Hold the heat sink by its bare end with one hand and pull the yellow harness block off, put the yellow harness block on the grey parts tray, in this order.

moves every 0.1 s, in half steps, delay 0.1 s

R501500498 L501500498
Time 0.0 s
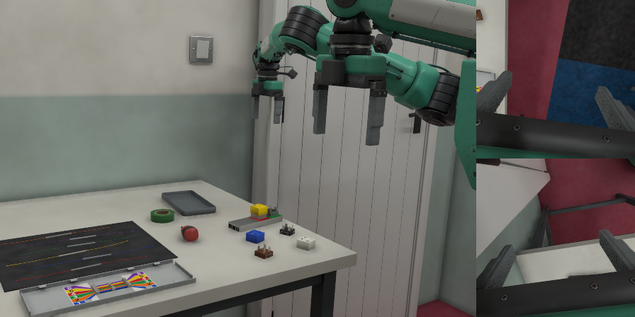C512 R523553659500600500554500416110e540483567 L543532451500600499553499415110e622499404

R500502484
R501508462498500503500
R500514431497498505500
R501518406496498507500 L502502497
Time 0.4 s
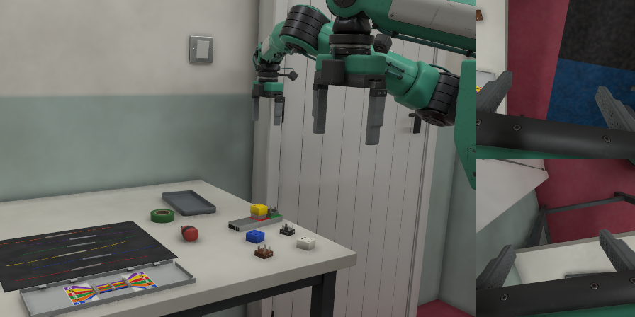C512 R523554654498600499554500416110e540483564 L543531451500600499553499415110e622499404

R500524392496496507500
R501526390495496509500
R499528389492496509500
R498528391492498509500e525494432 L501500498
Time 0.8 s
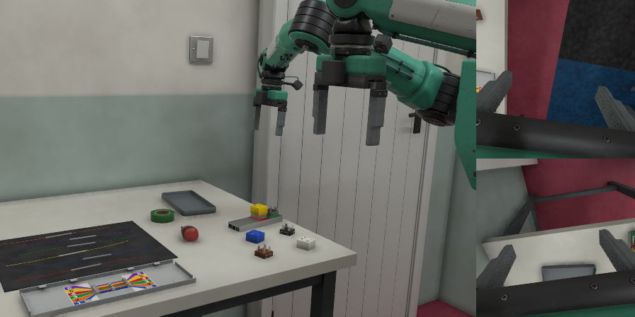C512 R523559632493600496556501417110e543482547 L543532451500600499553499415110e622499404

R498528391493498508500e529494434
R499528389492496509460
R498530391492496509460
R496532394492496509460
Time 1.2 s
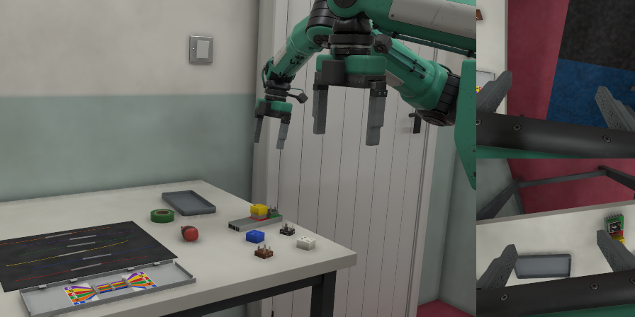C512 R522566607485598490558500418083e552480526 L543531451500600499553499415110e622499404

R495534391491496511472
R495536391490496513500
R494538393490494513500
R491540396489494515500
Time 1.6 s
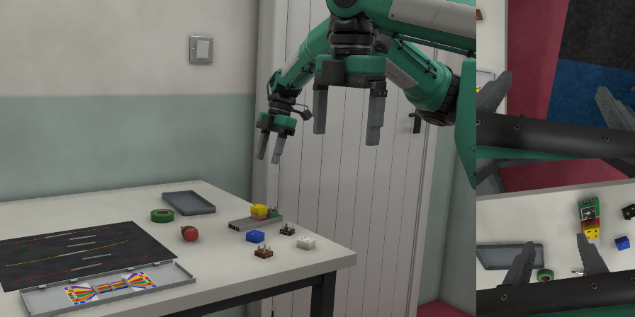C512 R521573587478596484560500420055e559482515 L543531451500600499553499415110e621499404

R488544401487494515500e521508471
R488546408486494517500e514514476
R487540426487494515500e504518484
R491530451491496511500e496516495
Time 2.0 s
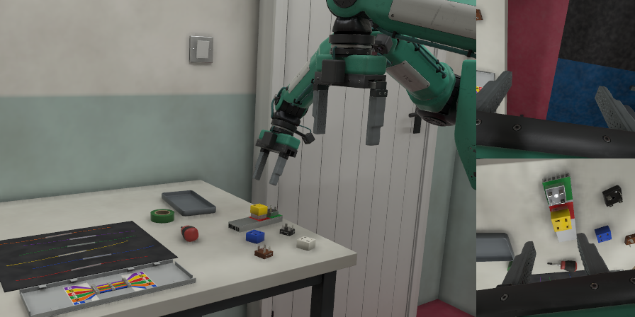C512 R519583567469592475563500423055e565484506 L543531451500600499553499415110e621499404

R495518472494496506500e491510504
hold
R501502498499500502500
hold
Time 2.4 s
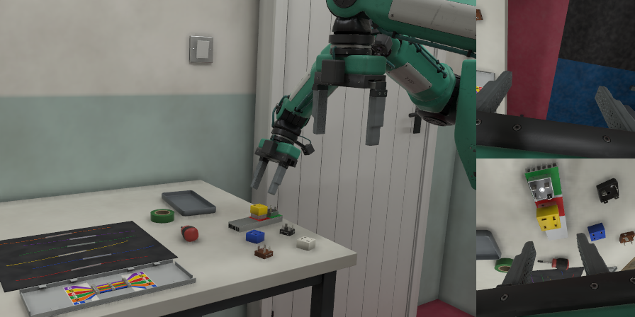C512 R518586562466589471565500424055e566486504 L543532451500600499553499415110e621499404

R501500498
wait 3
R502498497
hold
hold
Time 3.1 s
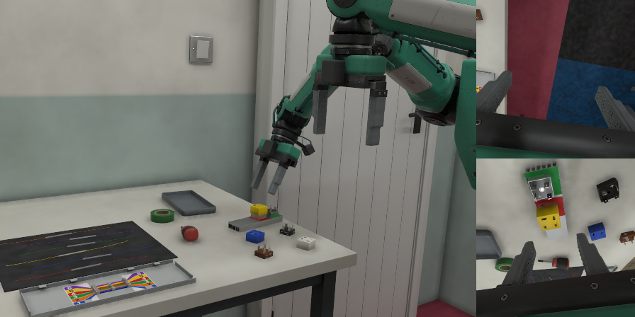C512 R518586562465589471564500424055e566486504 L543532451500600499553499415110e621499404

hold
R494514499
R488528498
R488544498500498500500
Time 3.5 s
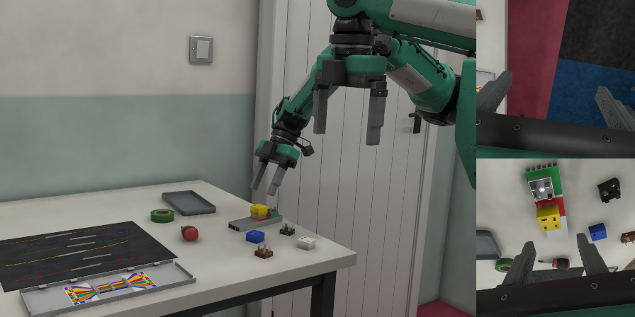C512 R517588562465589471564500424055e565487504 L543531451500600499553499415110e621499404

R492552498
R496550500
R498540499
R501526498
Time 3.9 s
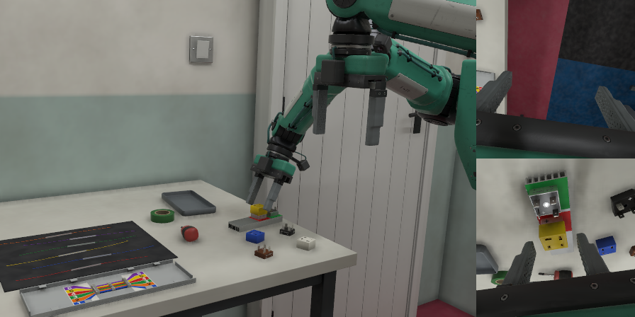C512 R515599562465589470565500424055e560496506 L543532451500600499553499415110e621499404

R501516498
R501506498
hold
hold
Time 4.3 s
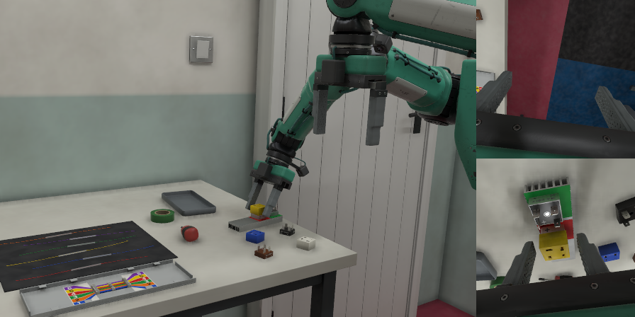C512 R515601562465589470565500424055e559497506 L543532451500600499553499415110e621499404

R501500498500500500460
R501500498500500500460
R501500498500500500460
R503500499500500500490
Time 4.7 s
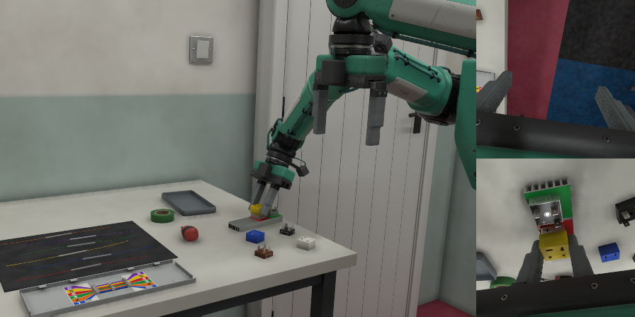C512 R515601562465589470565500424032e559497506 L543532451500600499553499415110e621499404

R499496495500496500490 L497506505501496498500
R492490491500490500490 L488516514502490497500
R480482479500480500500 L475530527506480494500
R467482465500470500500 L465544540508472491500
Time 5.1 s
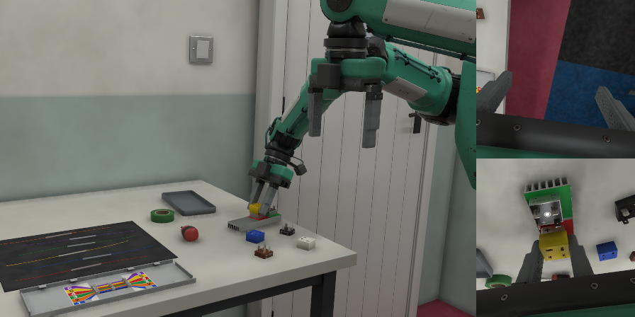C512 R514600561467589469569500427032e559497506 L541534453502600500557499418110e620500406

R457482450502464501500 L460552546510468490500
R452484438502462501500 L459552548510466490500
R452486427500462500500 L461552544512464491500
R454490419500462500500 L463550544512466491500
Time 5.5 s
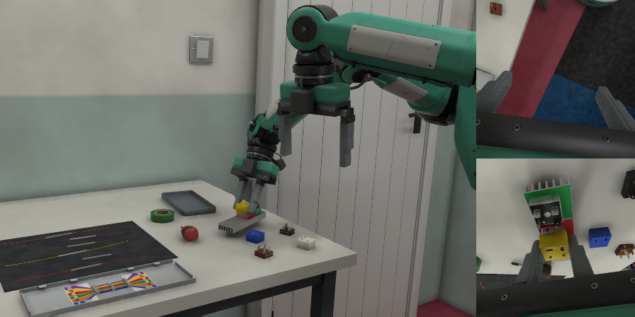C512 R505597550476589462585500448032e561497504 L532544463509599508575499434110e612505416

R458492416499462502500 L463550544514466492500
R465494416499464502500e498510499 L463548544513466494500
R473496418500462500500e498508499 L464548542512464495500
R479496419500462500500 L467548541512466495500
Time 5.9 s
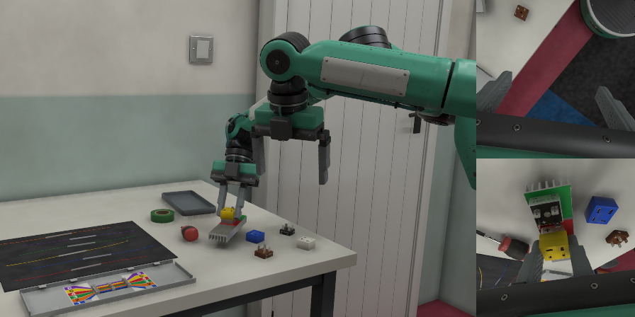C512 R495596530490589456597500477032e563499501 L523556474511597522591499458110e605514429

R486498423500462500500 L467546537514466496500
R492498429499462502500 L469548538515466497500
R496500438499462502500 L470546536515464497460
R501502445500464500500 L471546534514466499460
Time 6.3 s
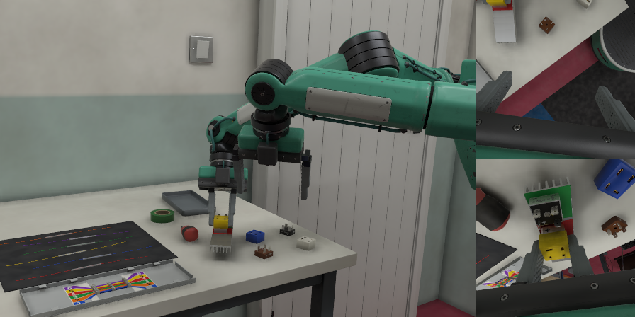C512 R493596515502589455600500504032e564502500 L516566482508594534598499481102e602522436

R504504454500462500500 L472546532516466500460
R503504463500462500500 L473544531515466502500
R504508472500462500500 L474544529515464502500
R506510478500462500500 L474542529515464502500
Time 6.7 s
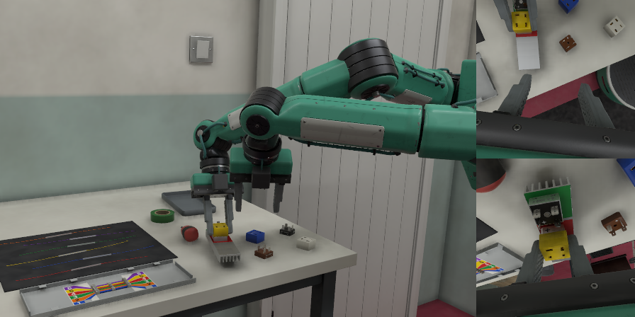C512 R493598507515589457595500532032e563506499 L509575489498589545600499507062e601529438

R503512486499466502500 L477542524514466503500
R503512490500468500500 L477542524516466504500
R503512495500476500500 L479542520515466506500
R503508495500484500500 L479542520515464506500
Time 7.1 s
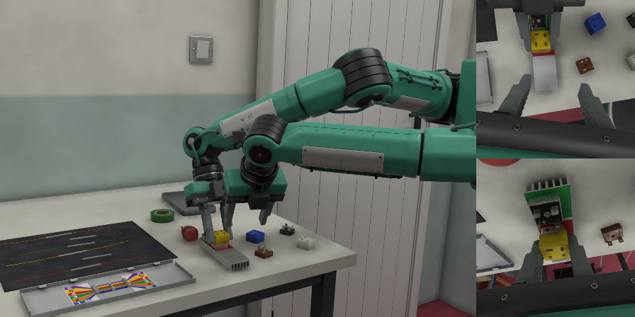C512 R494600505523589461586500551032e561509500 L505583493486585551596499528062e602535437

R504504498500492500500 L481540517513466505500
L485538514512468507500
R502500501502498501500 L487532511509474508500
L492522507508482507500
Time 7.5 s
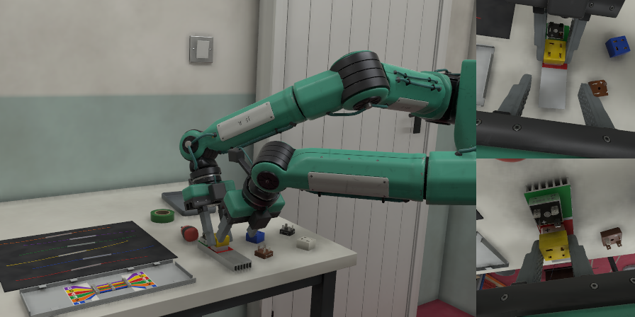C512 R494601505526589462583500555032e560510501 L500592497469579553586500550062e604543434

L497510505505490503500
L500504500502494501500
R503500499
hold
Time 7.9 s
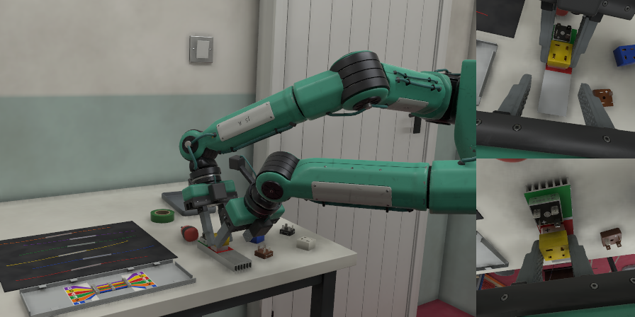C512 R494601505526589462583500556032e560510501 L499594498464577553583500556062e606546432

hold
hold
hold
L505498499
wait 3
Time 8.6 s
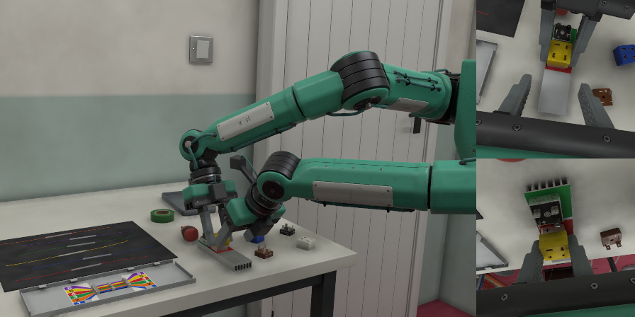C512 R494601505526589462583500556032e560510501 L500594498464577553583500556062e606546432

L498506508
L495514518500502500500
L492526523
L494536519500502500500
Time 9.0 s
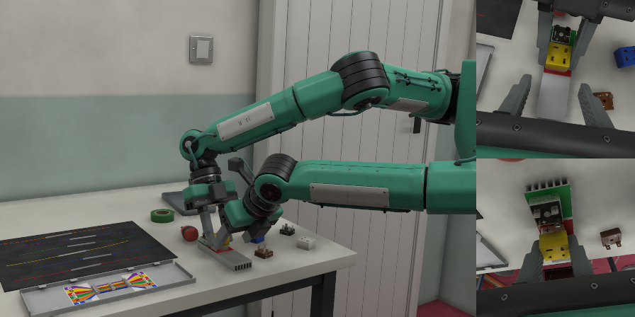C512 R494601505526589462583500556032e560510501 L498597501465577554583500555062e605547436

L496538511
L500532504
L503522499
L503512499
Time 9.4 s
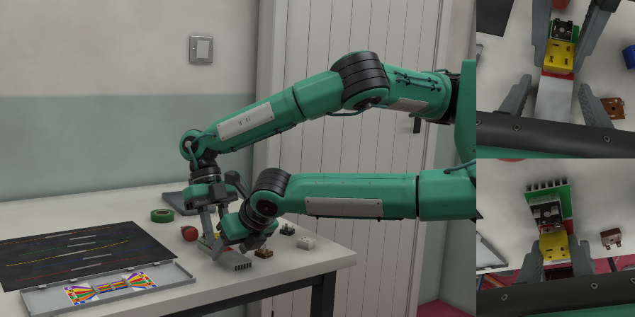C512 R494601505526589462583500556032e560510501 L497603503465577554584499555062e604550441

L503506499
hold
hold
L503498499500500500460
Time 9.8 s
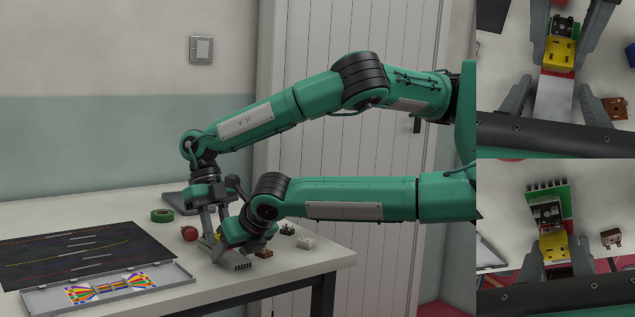C512 R494601505526589462583500556032e560510501 L497604503465577554584500555062e604551441

L503498499500500500460
L503498499500500500460
L503500499500500500490
L503500499500500500490
L503500499500500500490
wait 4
R503494499493500512500 L503510499
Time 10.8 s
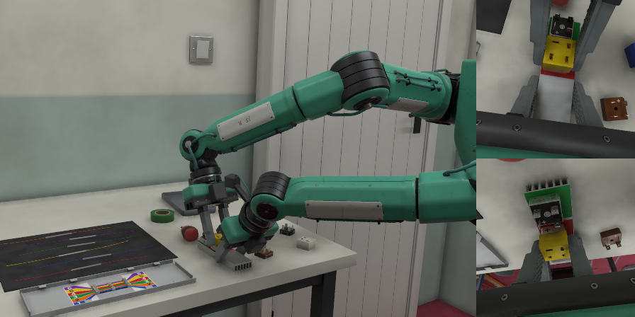C512 R494601505526589462583500556032e560510501 L497604503465577554584500555044e604550441

R503490499488500521500 L503520499
R501486498496500507500 L504526498500500500500
R499484497510500487500 L502530497
R499484497517498475500
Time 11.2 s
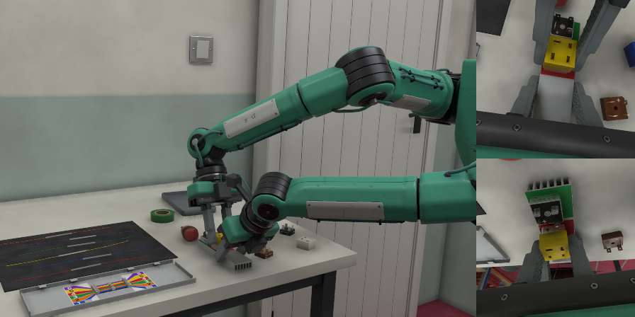C512 R494601505519589459583507555032e562509500 L498604503464576554584501554044e605551441

R500484500515500474500
R500484500502500492500
R500484500490500513500
R500484500482498524500
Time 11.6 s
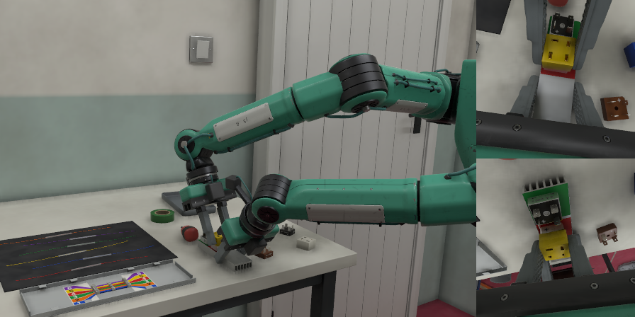C512 R494600505530589466583493555032e560512502 L498605503464575555584500554044e605552441

R499484497482498524500e511466497
R498484499494498506500e495482509
R498486499509498484500
R498486499516500472500
